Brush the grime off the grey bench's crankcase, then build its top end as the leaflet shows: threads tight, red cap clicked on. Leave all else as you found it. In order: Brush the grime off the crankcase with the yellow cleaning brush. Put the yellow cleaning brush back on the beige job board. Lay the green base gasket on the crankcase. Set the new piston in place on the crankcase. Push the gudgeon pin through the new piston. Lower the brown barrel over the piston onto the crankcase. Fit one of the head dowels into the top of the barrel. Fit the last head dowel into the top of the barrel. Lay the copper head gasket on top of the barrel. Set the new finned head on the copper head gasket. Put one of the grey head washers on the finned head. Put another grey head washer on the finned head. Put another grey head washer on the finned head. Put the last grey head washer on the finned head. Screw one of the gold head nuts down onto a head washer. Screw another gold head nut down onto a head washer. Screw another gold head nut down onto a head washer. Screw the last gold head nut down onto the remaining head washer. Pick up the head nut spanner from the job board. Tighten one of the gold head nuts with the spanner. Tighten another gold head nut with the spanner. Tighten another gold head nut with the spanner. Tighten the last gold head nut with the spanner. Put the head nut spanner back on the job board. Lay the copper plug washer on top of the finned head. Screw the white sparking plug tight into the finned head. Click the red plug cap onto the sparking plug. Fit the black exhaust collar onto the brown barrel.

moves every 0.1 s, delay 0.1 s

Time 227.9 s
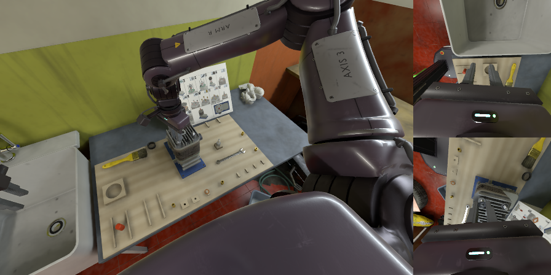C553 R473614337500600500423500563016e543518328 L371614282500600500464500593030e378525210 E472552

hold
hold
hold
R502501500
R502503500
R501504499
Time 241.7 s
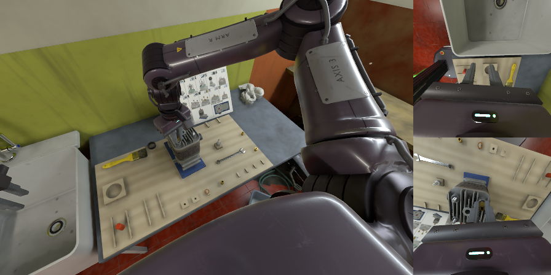C553 R473616337500600500424500435012e544524331 L371614282500600500464500593030e378525210 E472552

R502501500500555500500e497500500
R502501500500555500500
R502501500500555499500e497501500
R502501500500555500500e497501500
R503501500500555500500e497500500
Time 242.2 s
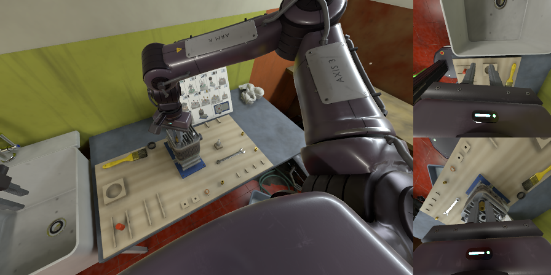C553 R473616337500600500410500545012e544524331 L371614282500600500464500593030e378525210 E472552

R503501500500555500500e498500500
R503500500500554500500e498501500
R503500500500555500500e497500500
R503500500500555500500e497502501
R503501500500554500500e497499499
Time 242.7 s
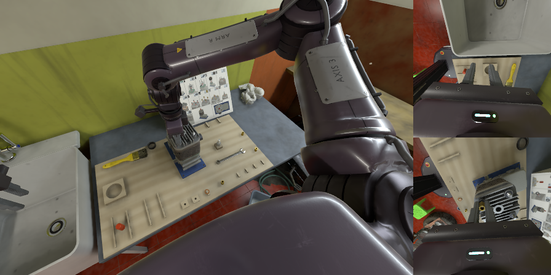C553 R473617337500600500494500600012e544524331 L371614282500600500464500593030e379525210 E472552

R503501500500555500500
R502501500500555500500e499505502
R502501500500555500500e497499500
R502501500500555500500
R503501500500551500500
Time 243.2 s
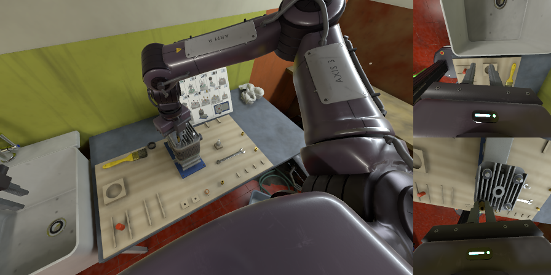C553 R473617337500600500578500563012e544524331 L371614282500600500464500593030e378525210 E472552

R503500500500531500500
R503500500500511500500
hold
hold
R502500499500499500510
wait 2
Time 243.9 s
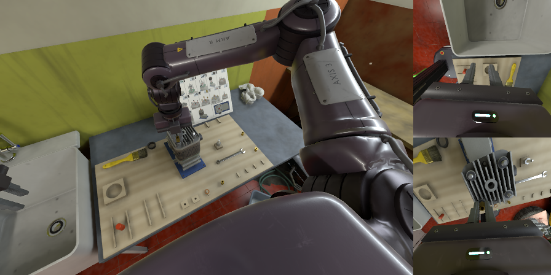C553 R473617337500600500596500528012e545528332 L371614282500600500464500593030e379525210 E472552

hold
R502500499
hold
R501500500500496500500
R501500500500476501500
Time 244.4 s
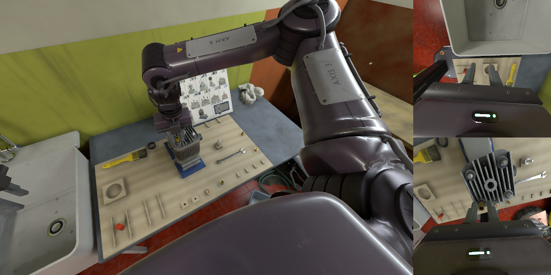C553 R473617337500600500595500531022e544527332 L371614282500600500464500593030e378525210 E472552

R501500499500454501500e497492497
R502500499500445500500
R502500499500443500500
R501500499500443500500e494489495
R501499500500443500500
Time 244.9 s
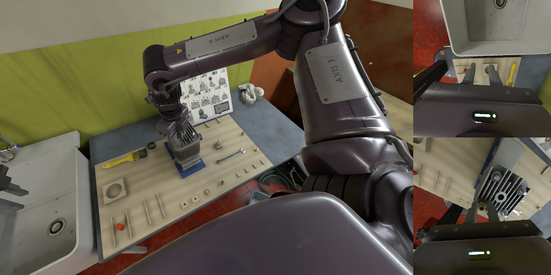C553 R473617337500600500526500597022e543522330 L371614282500600500464500593030e378525210 E472552

R502499500500443500500
R502499499500444500500e494488494
R502499499500444501500
R501499500500443501500e493487493
R502500499500443500500e493494496
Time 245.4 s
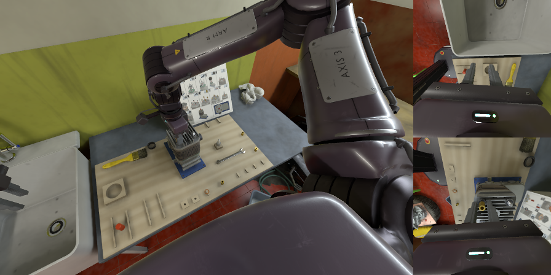C553 R473617337500600499426500567022e541515327 L371614282500600500464500593030e378525210 E472552

R501500499500443500500
R501500500500443500500e498502501
R502499500500444500500
R502499499500444500500e499502501
R502499499500443501500
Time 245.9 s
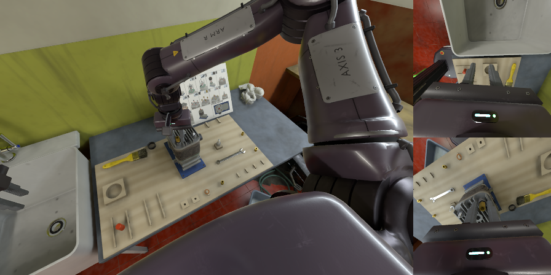C553 R473617337501600500406501466022e540515326 L371614282500600500464500593030e378525210 E472552

R502500499500443500500e499502501
R501499500500443500500
R501500500500443500500e498501500
R501499500500444501500e500503502
R502500499500444500500e499501501
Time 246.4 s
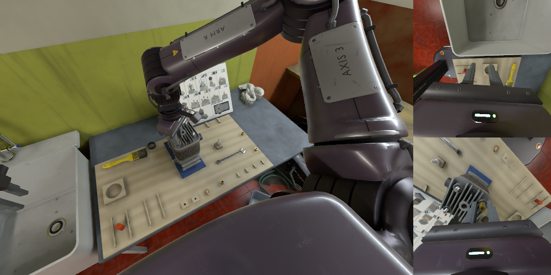C553 R473617337500600500476500403022e540514326 L371614282500600500464500593030e378525210 E472552

R502499499500443500500e498501500
R502499499500443500500
R501499500500447500478e499503502
R501500499500467500500
hold
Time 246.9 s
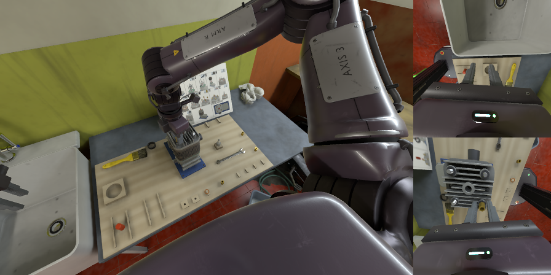C553 R473617337500600500570500429022e541514326 L371614282500600500464500593030e378525210 E472552

R502499500
R501499500500500500500
hold
R502499499500504500500
R502499499500524500500
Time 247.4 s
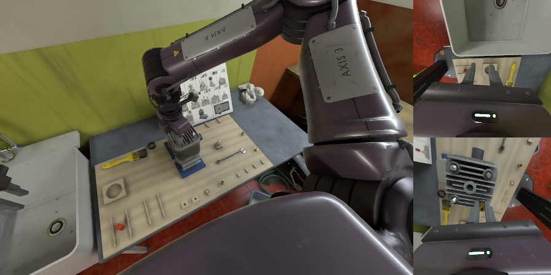C553 R473617337500600500571500430012e541515327 L371614282500600500464500593030e378525210 E472552

R502499499500545500500
R502499499500554500500
R502499500500555500500
R502499500500555500500
R502499500500556500500
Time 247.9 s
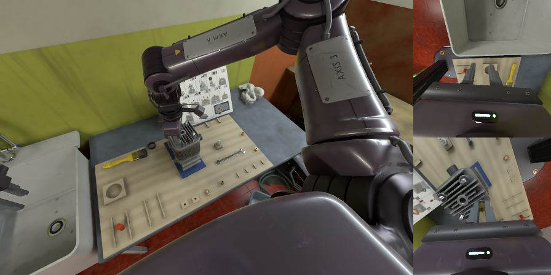C553 R473618337500600500493500400012e543521330 L371614282500600500464500593030e378525210 E472552

R502499500500556500500e500510504
R502499500500555500500e498503501
R502499500500555500500e497500500
R502499500500555500500e497501500
R502499500500556500500e497499499
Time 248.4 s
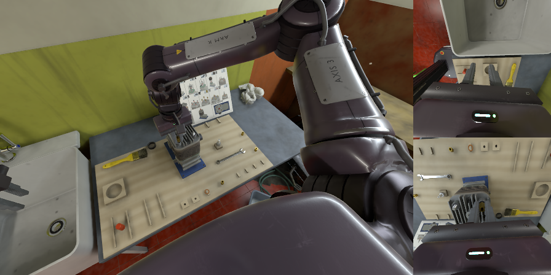C553 R473618337500600500405500468012e544525331 L371614282500600500464500593030e379525210 E472552

R502499501500556500500
R502499501500555500500e497500500
R502499501500555500500
R503499500500556500500e497498499
R503499500500556500500e497496498
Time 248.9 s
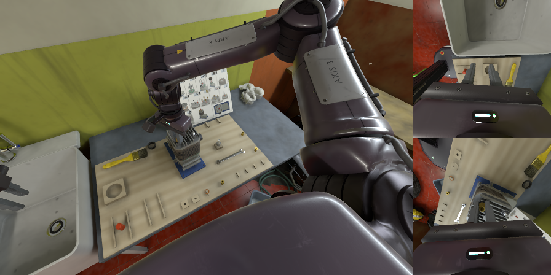C553 R473618337500600500427500568012e544525331 L371614282500600500464500593030e379525210 E472552

R503499500500555499500e497500500
R503499500500555499500e497501500
R503499500500556500500
R503499500500556500500e497500500
R503499500500555500500e496498499
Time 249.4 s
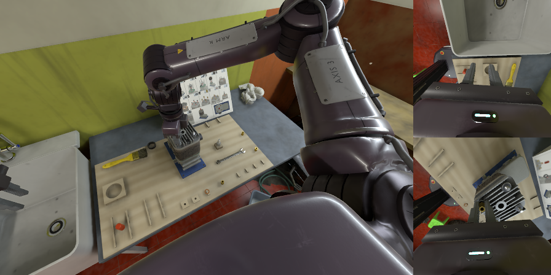C553 R473618337499600500524500597012e544525331 L371614282500600500464500593030e379525210 E472552

R503499500500555500500
R503499500500556500500e499508503
R503499499500552500500e496500500
R503499499500532500500
hold
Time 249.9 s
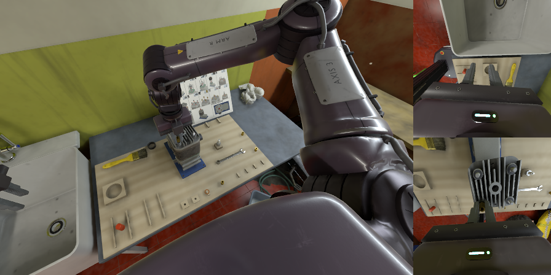C553 R473618337500600500590500543012e545526332 L371614282500600500464500593030e379525210 E472552

hold
hold
R503499499500500500510
hold
hold
hold
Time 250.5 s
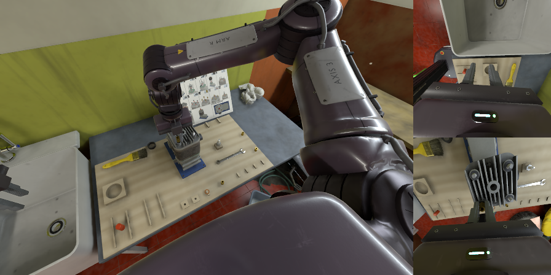C553 R473618337500600500592500539012e545527332 L371614281500600500464500593030e379525210 E472552

hold
hold
R501499499500486500500e495495498
R500499500500463500500
R501500499500448500500e494489495
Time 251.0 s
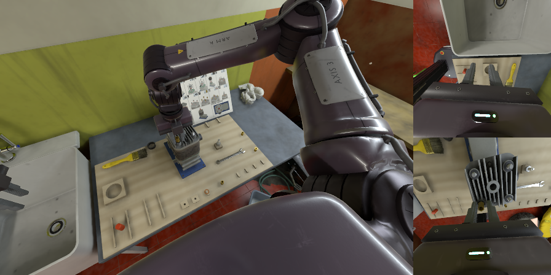C553 R473618337500600500589500547022e544526332 L371614282500600500464500593030e378525210 E472552

R502500499500444500500
R502499499500443500500
R501499499500443500500e493488494
R501499500500443500500
R501499500500443500500
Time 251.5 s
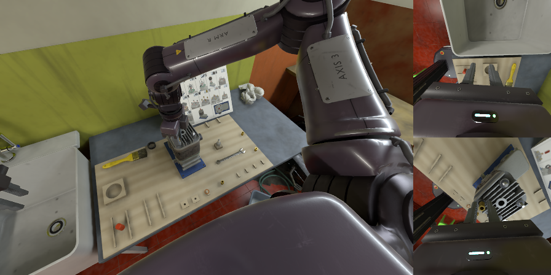C553 R473617337500600500504500600022e542519329 L371614282500600500464500593030e378525210 E472552

R502500499500444500500
R502500499500444500500
R502499499500443500500e496496498
R502499499500443500500e498501501
R502500500500443500500e498503501
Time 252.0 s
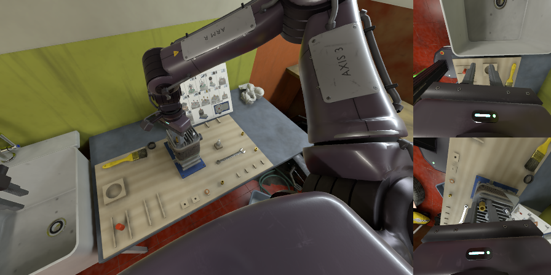C553 R473618337500600500413500549022e541515326 L371614282500600500464500593030e378525210 E472552

R501499500500443500500e498501500
R501499499500444500500e499502501
R501499499500444500500
R502500500500443500500e498501500
R502499500500443501500
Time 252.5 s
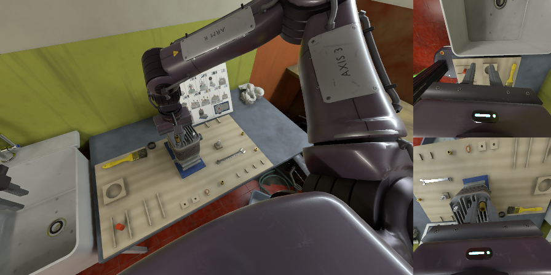C553 R473617337501600500422501437022e540514326 L371614282500600500464500593030e378525210 E472552

R502500499499443500500e499503502
R501499499500443500500
R501500500500444500500e498502501
R501499500500443500500e499502501
R502500499500443500500e499502501
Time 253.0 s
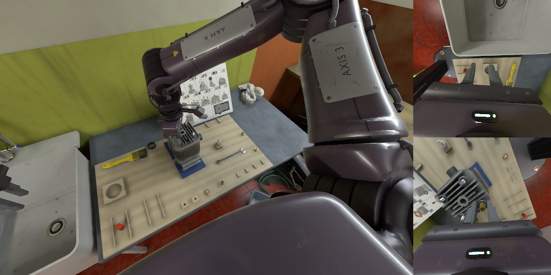C553 R473617337500600500509500400022e540514326 L371614282500600500464500593030e378525210 E472552

R502499499500443500500e499502501
R501499499500456500478e499504502
R501499500500480500500
hold
hold
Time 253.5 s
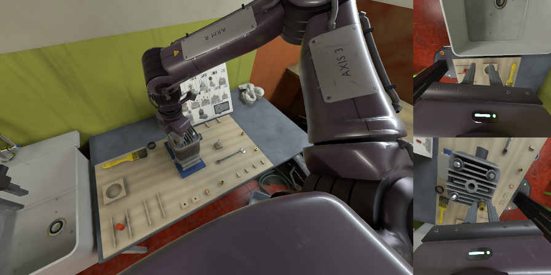C553 R473617337500600501580500440013e541515327 L371614282500600500464500593030e378525210 E472552

hold
hold
R502500499500513501500
R502500499500536501500
R502500499500551500500
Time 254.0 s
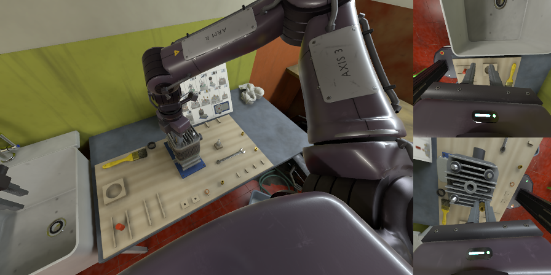C553 R473617337500600501562500422012e542517328 L371614282500600500464500593030e379525210 E472552

R502500499500556500500
R501500499500557501500e501512506
R501500500500557501500
R501500500500556500500
R501500500500556500500e500511504
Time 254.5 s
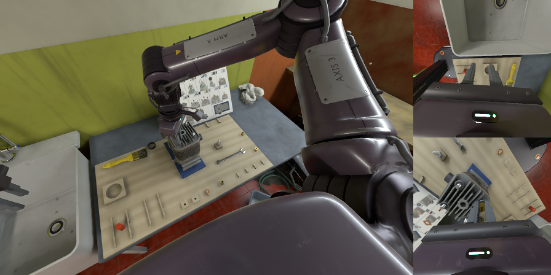C553 R473618337501600500460500408012e543524331 L371614282500600500464500593030e378525210 E472552

R501500500500557500500e498501500
R502500500500557500500
R502500501501557500500e498500500
R502500501501557500500e498500500
R502500501500557500500e497500500
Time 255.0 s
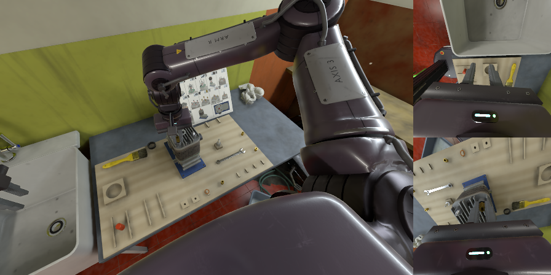C553 R473618337500600500402500482012e544525332 L371614282500600500464500593030e379525210 E472552

R502500501500557500500e497498499
R502500501500556500500
R503500501500556500500e497501500
R503500501500557499500
R503500500500557499500e496498499
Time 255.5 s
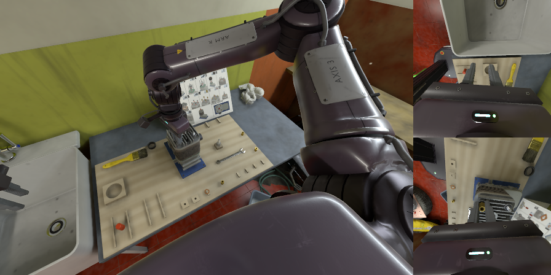C552 R473618337500600500448500585012e544526332 L371614282500600500464500593030e379525210 E472552

R503500500500557499500
R503500500500557499500e497500500
R503500500500557499500e497498499
R503500500500556500500
R503500500500556500500e497500500
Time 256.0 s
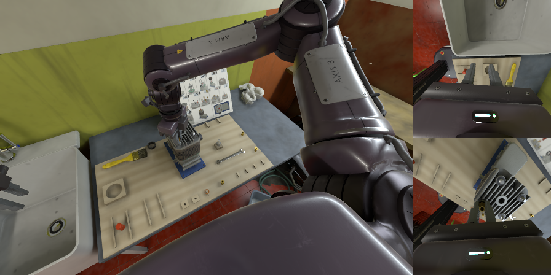C553 R473617337499600500551500586012e545526332 L371614282500600500464500593030e379525210 E472552

R503500499499557500500
R503500499499544500500e498504501
R503500499499520500500
R503500499499505500500
hold
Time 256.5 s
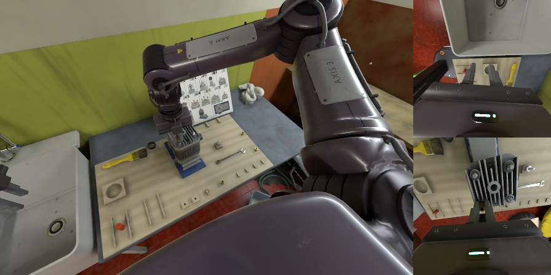C553 R473617337500600500592500540012e545526332 L371614282500600500464500593030e379525210 E472552

hold
R503500499500499500510
R503500499500499500509
hold
hold
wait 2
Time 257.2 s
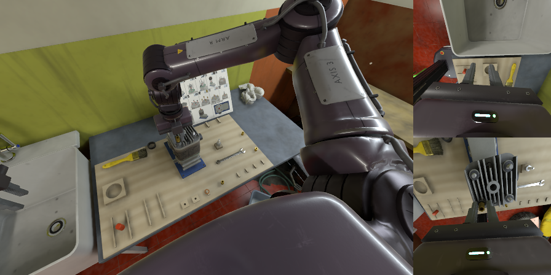C553 R473618337500600500592500540021e544526332 L371614282500600500464500593030e378525210 E472552

R501499499500487500500
R500499499500464500500
R500499499500448500500e495490496
R501499499500443500500
R502499499500443500500e495488495
